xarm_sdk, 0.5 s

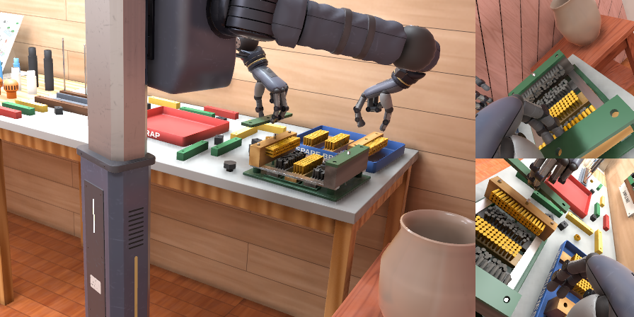R 566 -204 152, 0 0 -100, -21 98 1, 46, tips 14 16 124, 24 77 125, 6 77 125, -10 40 66, -22 39 59. L 380 11 150, 0 -1 -100, -15 99 -1, 29, tips 15 -25 124, 24 -69 125, 6 -69 125, -10 -40 61, -21 -40 55. Base. Camera -775 -1063 561, 66 68 -32, 73 -68 6
right.set_servo_cartesian([566.3, -204.1, 151.8, 179.7, -0.1, -168.1])
right.set_gripper_position(405)
right.move_thumb(14.4, 16.2, 124.1)
right.move_index(24.2, 76.7, 125.1)
right.move_middle(5.9, 77.1, 125.4)
right.move_ring(-9.8, 40.3, 65.9)
right.move_little(-21.5, 38.8, 59.4)
left.set_servo_cartesian([380.1, 10.7, 149.7, -179.7, -0.2, -171.6])
left.set_gripper_position(254)
left.move_thumb(14.9, -25.2, 124.3)
left.move_index(23.9, -68.9, 125.3)
left.move_middle(5.8, -68.9, 125.2)
left.move_ring(-9.8, -40.0, 61.3)
left.move_little(-20.7, -39.8, 55.2)
base.move(0.0, 0.0, 0.0)

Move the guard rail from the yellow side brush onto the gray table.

right.set_servo_cartesian([566.3, -203.6, 152.1, 179.8, -0.1, -168.1])
right.move_thumb(14.1, 16.1, 124.1)
right.move_index(24.1, 76.3, 125.1)
right.move_middle(5.9, 77.2, 125.5)
right.move_ring(-9.8, 40.5, 65.4)
right.move_little(-21.1, 39.1, 59.5)
left.set_servo_cartesian([313.5, 121.8, 129.3, -179.9, 0.0, -187.5])
left.set_gripper_position(126)
left.move_thumb(16.2, -44.1, 119.3)
left.move_index(22.7, -57.7, 122.4)
left.move_middle(5.5, -58.6, 122.0)
left.move_ring(-9.8, -40.4, 57.8)
left.move_little(-20.9, -40.0, 52.9)
base.move(0.1, 0.0, 0.0)
